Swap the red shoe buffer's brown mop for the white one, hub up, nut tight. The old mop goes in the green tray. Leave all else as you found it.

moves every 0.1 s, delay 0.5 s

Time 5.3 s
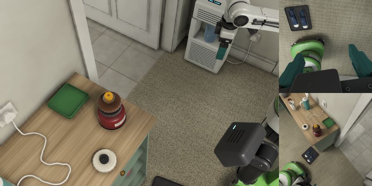C555 R585707448500600500528500596094e664663417

hold
B501498501
B502493504
B504486507
B506478510
B508472513
B510466517
B512459520
B513454522
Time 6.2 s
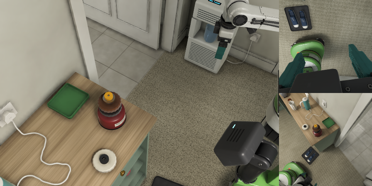C555 R583707450500600500527500596094e663663420

B515449524
B517445527
B518442529
B518439529
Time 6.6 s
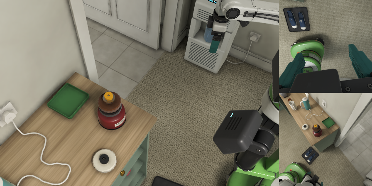C555 R577707460500600500522500598094e658663435

B519437530
B519436531
B519436531
B519437531
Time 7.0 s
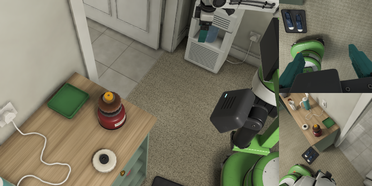C555 R565707476500600500514500599094e648663457

B519438530
B518441528
B517444527
B516448526
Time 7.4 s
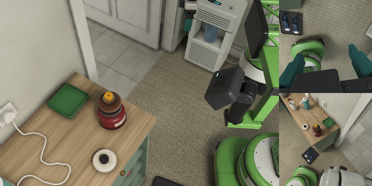C555 R550707493500600500504500600094e634663482

B514452523
B512457520
B511463518
B509470515
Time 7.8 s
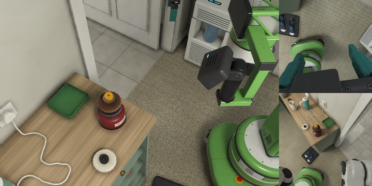C555 R536707507500600500496500600094e623663500

B507477511
B505483508
B502490505
hold
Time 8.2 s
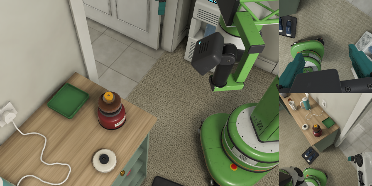C555 R522707518500600500489500599094e607663520

hold
hold
hold
hold
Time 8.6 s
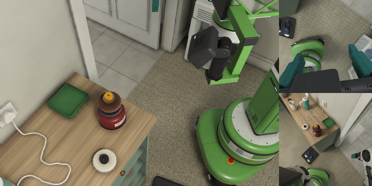C555 R516707522500600500486500599094e601663526

R497493493500506500460
R494487484500513500460
R490487473500515500460
R486490463500515500500
R482492455500515500500e477478498
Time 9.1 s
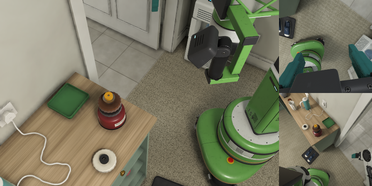C555 R516707522500600500486500599094e601663526

R480494450500515500463e472476497
R480496449500515500500e469477496
R480498448499515500500e464481495
R480499448499515500500e458495498
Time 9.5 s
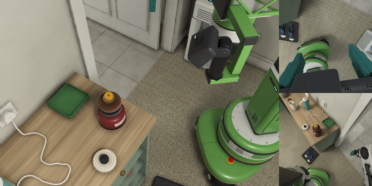C555 R513702513500600500504500600092e596656525

R480500448500515500500e455499498
R479501449500515501500e451505497
R480502449500516501500e451499492
R480503449499516500500e449501488
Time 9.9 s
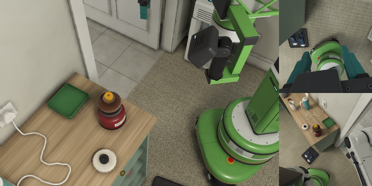C555 R505700492500600501526499597056e583646523

R480502448499515500500e448502485
R480503448499515500500e449500480
R480504449500515501500e448505478
R480505449500515501500e449505474
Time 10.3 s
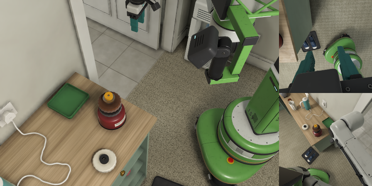C555 R497701470500600501547499588050e562646521

R480506449499515500500e453501470
R480507449499516500500e453509468
R480508450500516501500e455510465
R480510450500515501500e461503462
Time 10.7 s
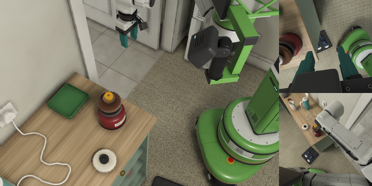C555 R488702447500600500566499575050e539647513

R482511452500515501500
R485513460500515500500
R488513469499515501500
R492512481499515501500
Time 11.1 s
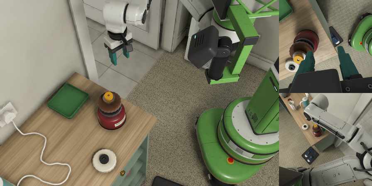C555 R480705425501600500581499558050e519650498

R496510490500514500500
R498506496500509500500
hold
hold
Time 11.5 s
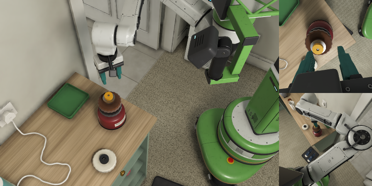C555 R473710406501600501592499539050e507650484

hold
hold
hold
hold
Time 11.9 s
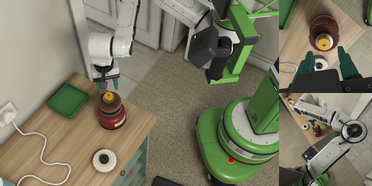C555 R471714402500600501597499523050e505650481

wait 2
R499505500500502500497
R498512500500503500500
R498519499500503500500
R499523499500503501500e497509500
R500522500500503501500e498508501
R501519500500504500500e498508501
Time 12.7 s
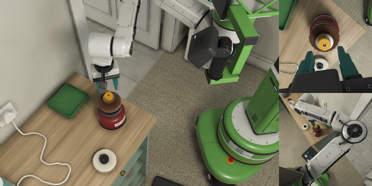C555 R471714402500600500597500523050e505651481

R501514500500504500500
R500509499499503500500
hold
hold
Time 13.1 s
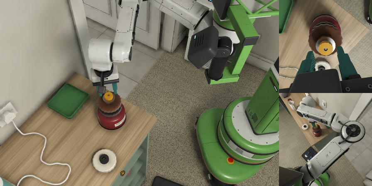C555 R470722402500600500598500518047e503655481

hold
R500500501500500500460
R500500501500500500460
R501500500500500500460
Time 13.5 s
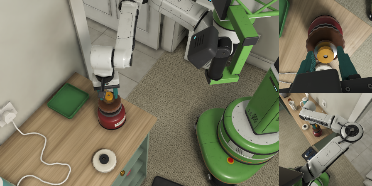C555 R470728402500600500599500513047e503657481

hold
R500499500500500500462
hold
hold
hold
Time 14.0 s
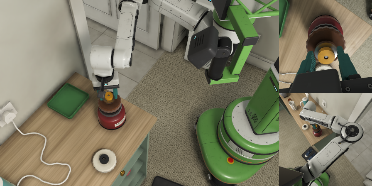C555 R470728402500600500599500513038e503657481

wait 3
R500499500500475500500
R500499500500450500500e498509501
R500499500500440500500
R500499500500440500500e499508502
R500499500500440500500
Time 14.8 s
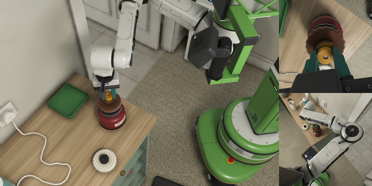C555 R470728402500600500599500513032e503657481

R500499500500440500500
R500499500500439500500e499508501
R500499500500439500500
R500499500500440500500e499508501
